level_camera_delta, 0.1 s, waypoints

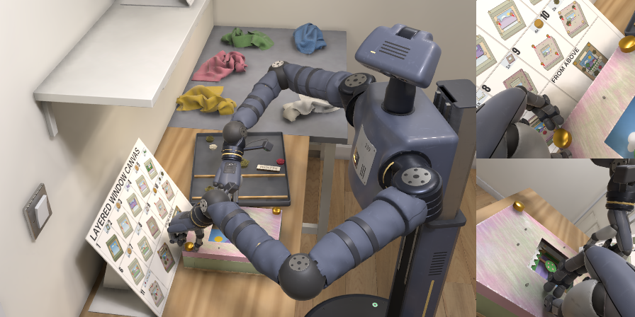R -35 1080 1251, -5 96 -26, -14 -26 -96, 1, tips 15 40 123, 24 56 125, 6 56 126, -10 40 66, -21 39 60. L -152 1078 1105, 0 100 0, 85 0 -53, 32, tips 15 -23 124, 23 -70 125, 7 -70 125, -10 -41 66, -21 -39 59. Base. Camera 1165, -1 59 81, 100 2 0

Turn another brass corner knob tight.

R502513501501500499520t501482504i500500500m500500500r500500500l500500500 L498502501500461499499t501499500i501500500m500500500r500500500l500500500 B500500500
